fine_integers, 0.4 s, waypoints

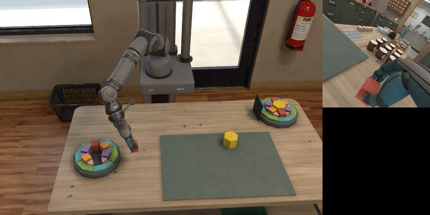R 636 -117 108, 0 28 -96, 97 23 6, 26, tips 13 19 104, 20 58 106, 6 58 106. Base. Camera 1419 -23 974, -75 2 -66, 3 100 -1
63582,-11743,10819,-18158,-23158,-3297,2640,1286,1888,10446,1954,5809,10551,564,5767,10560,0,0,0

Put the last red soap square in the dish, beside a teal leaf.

63747,-14803,10835,-18180,-23169,-3307,1143,1353,3150,10178,1892,5235,10433,535,5084,10351,-2,4,0
